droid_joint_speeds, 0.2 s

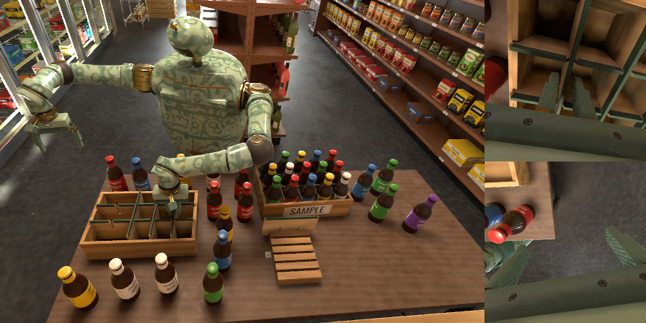R joints 110 72 -88 107 141 -125 50, 445 -384 269, 0 1 -100, 50 -87 -1, 110. L joints 99 19 -104 93 117 -91 120, 486 54 115, 0 0 -100, 33 -94 0, 20. Torso joints 296. Base. Camera 1008 396 898, -73 -15 -66, -26 96 6

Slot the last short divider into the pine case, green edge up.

[-0.16, -0.02, 0.00, -0.02, -0.17, 0.16, -0.12, 0.00, -0.03, -0.02, -0.03, -0.05, 0.00, 0.03, -0.05, 0.82, 0.042, 0.000, 0.000, 0.00]
